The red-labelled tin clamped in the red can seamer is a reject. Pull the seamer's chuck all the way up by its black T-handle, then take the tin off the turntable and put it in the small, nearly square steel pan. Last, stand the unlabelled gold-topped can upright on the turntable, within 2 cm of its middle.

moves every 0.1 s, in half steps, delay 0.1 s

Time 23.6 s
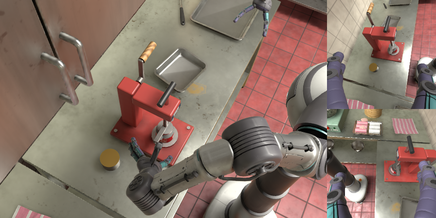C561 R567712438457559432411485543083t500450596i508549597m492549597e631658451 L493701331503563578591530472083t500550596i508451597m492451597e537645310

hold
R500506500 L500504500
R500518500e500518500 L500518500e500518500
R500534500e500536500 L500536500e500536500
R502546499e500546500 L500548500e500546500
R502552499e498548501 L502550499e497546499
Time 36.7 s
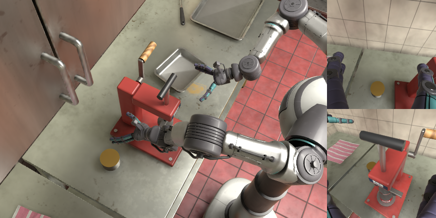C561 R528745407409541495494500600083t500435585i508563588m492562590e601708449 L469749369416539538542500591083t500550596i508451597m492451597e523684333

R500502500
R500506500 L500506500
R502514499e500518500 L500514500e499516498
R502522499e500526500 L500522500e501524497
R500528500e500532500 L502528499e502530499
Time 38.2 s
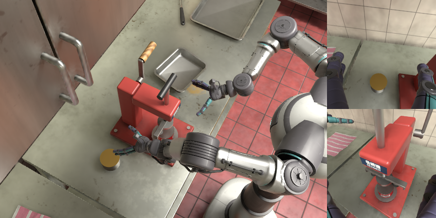C561 R528769407409541495494500600083t500435585i508563588m492562590e601732449 L469774369416539538542500591083t500550596i508451597m492451597e523707333

R500536500e499536498 L502536499e500536500
R500532500e500534500 L500532500e500534500
R500534500e500536500 L500534500e500536500
R502538499e500538500 L500536500e500538500
R502538499e499538498 L500538500e500540500
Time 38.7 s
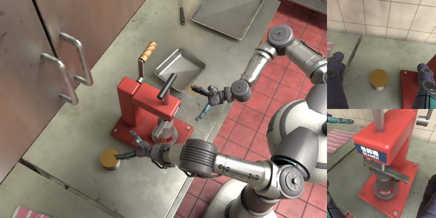C561 R528779407409541495494500600083t500435585i508563588m492562590e601741449 L469783369416539538542500591083t500550596i508451597m492451597e523717333

R500538500e500538500 L500538500e500540500
R500538500e500540500 L502540499e500540500
R500538500e500540500 L502538499e500540500
R502538499e500540500 L500538500e500538500
R500538500e499538498 L500538500e500540500
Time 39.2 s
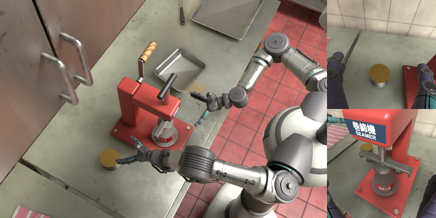C561 R528790407409541495494500600083t500435585i508563588m492562590e601752449 L469794369416539538542500591083t500550596i508451597m492451597e523727333

R500538500e499538498 L500538500e500540500
R500538500e500540500 L502538499e500538500
R502538499e500540500 L502538499e501538502
R502542499e500540500 L500540500e501542502
R500542500e500542500 L500542500e500544500
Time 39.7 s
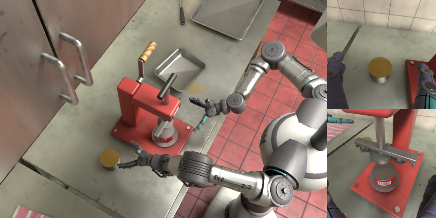C561 R528800407409541495494500600083t500435585i508563588m492562590e601763449 L469805369416539538542500591083t500550596i508451597m492451597e523738333

R500542500e500544500 L500542500e500544500
R500542500e500542500 L500542500e500542500
R500540500e500540500 L500540500e500540500
R500538500e500538500 L502538499e500538500
R502538499e500540500 L502538499e500540500
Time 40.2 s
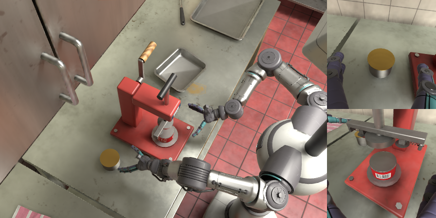C561 R528811407409541495494500600083t500435585i508563588m492562590e601774449 L469816369416539538542500591083t500550596i508451597m492451597e523749333

R502538499e500540500 L500538500e500540500
R500540500e500540500 L500540500e500542500
R500540500e500542500 L500540500e500542500
R500540500e500542500 L500540500e500542500
R500536500e500538500 L502536499e502538499
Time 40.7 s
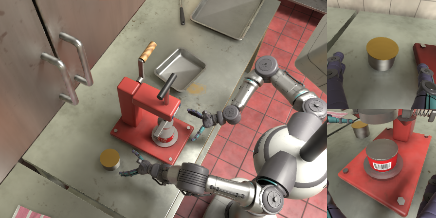C561 R528822407409541495494500600083t500435585i508563588m492562590e601785449 L469827369416539538542500591083t500550596i508451597m492451597e523760333

R500530500e500534500 L502530499e503532498
R502522499e500526500 L500522500e502524499
R502514499 L500514500e500516500
R500508500 Le499508498
R500504500
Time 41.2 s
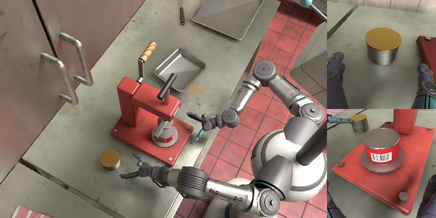C561 R528828407409541495494500600083t500435585i508563588m492562590e601792449 L469833369416539538542500591083t500550596i508451597m492451597e523767333

hold
hold
R486506499t500503503i500498502m500508492
R466512497t500507505i500494504m500505495
R442518497t500510507i500491507m500500499
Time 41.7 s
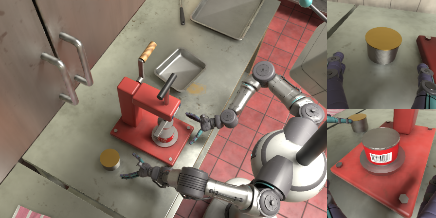C561 R526829407409541495494500600083t500436587i508563588m492564588e601793449 L469833369416539538542500591083t500550596i508451597m492451597e523768332

R427520495t500511507i500489507m500496502
R422518495t500511506i500488506m500497501
R428514497t500511504i500488504m500499499
R444508496500502500500t500509502i500495501m500513488
R463504497i500497501
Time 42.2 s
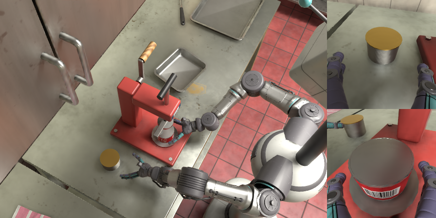C561 R507834406409541495494500600083t500452596i508547597m492559592e589795439 L469833369416539538542500591083t500550596i508451597m492451597e523768332

R481502500t500501500m500511489
Rt500500501i500491502m500501498
Rt500494499i500499500m500503497
Rt500501500i500499499m500499500
Rm500497502
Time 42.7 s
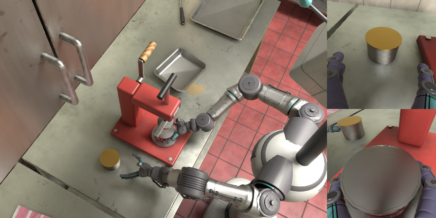C561 R504834406409541495495500600083t500453596i508542598m492569584e586796436 L469833369416539538542500591083t500550596i508451597m492451597e523768332

Rt500499500m500492505
Rt500501500i500498500m500491507
Rt500504500i500495500m500489507
Rt500509500i500491500m500489507
Rt500509500i500490500m500488506
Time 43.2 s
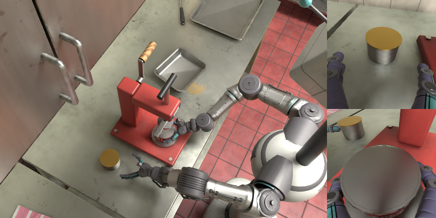C561 R504834406409541495495500600081t500457596i508540597m492558592e586796436 L469833369416539538542500591083t500550596i508451597m492451597e523768332

Rt500502500i500501500m500488503
Rt500496500i500501500m500488502
Rm500490500
Rm500491500
Rt500498500m500490500
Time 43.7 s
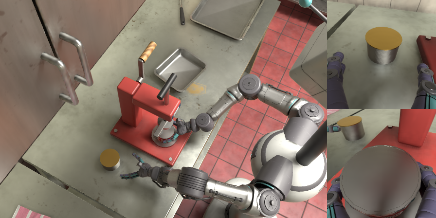C561 R504834406409541495495500600074t500455596i508540596m492540597e586796436 L469833369416539538542500591083t500550596i508451597m492451597e523768332

Rt500513502i500490501m500493501
Rt500529500i500479500m500484501
Rt500541495i500471497m500473498
Rt500536495i500471497m500470498
Rt500536494i500468495m500467496
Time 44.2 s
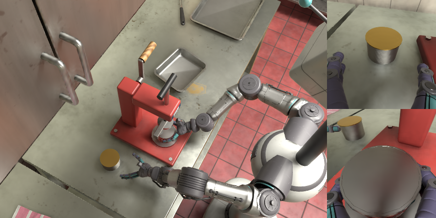C561 R504834406409541495495500600067t500460597i508538597m492539597e586796436 L469833369416539538542500591083t500550596i508451597m492451597e523768332

hold
hold
R502496499 L498502501
R510484501 L485510507
R520472506500502500500 L472518515
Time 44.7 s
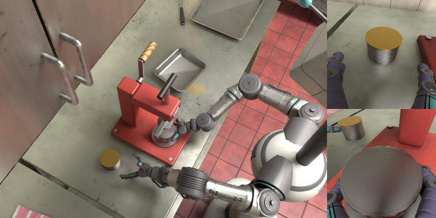C561 R504834406409541495495500600067t500460596i508538597m492539597e586796436 L469834369416539538542500591083t500550596i508451597m492451597e523768332

R535470528500512500500 L460524522
R548476553500522500500 L452530524
R555484572500530500500 L452528524
R557492583500534500500 L455522522
R551494588500534500500e552504536 L462516518
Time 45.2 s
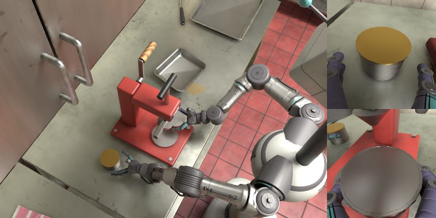C561 R515828418409541511512500599067t500460596i508538597m492539597e594791444 L457841375416539538542500591083t500550596i508451597m492451597e522780337

R541494595500532500500 L467512515
R528496600500530500500 L471508513
R517498602500526500500 L477504512
R505498602500524500500 L487502506
R497498604500520500500
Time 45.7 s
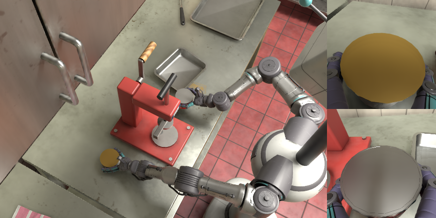C561 R523827445416541535539500592067t500460596i508538597m492539597e606790452 L449843379416539538542500591083t500550596i508451597m492451597e523791341

R495500604500520500500
R493500605500520500500 L500498500
R492500603500518500500
R494498602500518500500
R495502596500518500500
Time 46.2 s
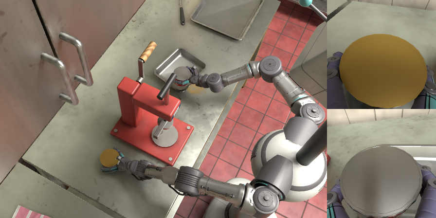C561 R522827473423541550554500584067t500460596i508538597m492539597e607789452 L449843379416539538542500591083t500550596i508451597m492451597e523792341

R495508585500516500500
R496518556502510499500
R498524527502506499500
R501518509
hold
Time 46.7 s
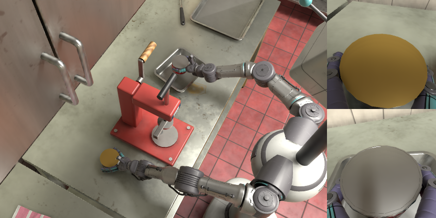C561 R521831489429541557563500578067t500460596i508538597m492539597e601793449 L449843379416539538542500591083t500550596i508451597m492451597e523792341

hold
R500498500
hold
hold
R500514500 Lt500498500i500502500m500502500
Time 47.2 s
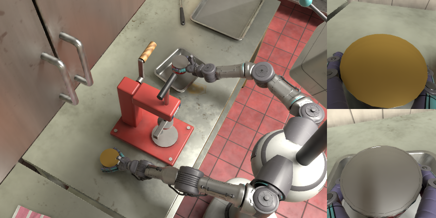C561 R521832489429541557563500578067t500460596i508538597m492539597e600793448 L449843379416539538542500591083t500550596i508451597m492451597e523792341

R500530500 Lt500495500i500505500m500505500
R502540499 Lt500492500i500508500m500508500
R502542499 Lt500490500i500510500m500510500
R502534499 Lt500489500i500511500m500511500
R500524500 Lt500494501i500501500m500501500
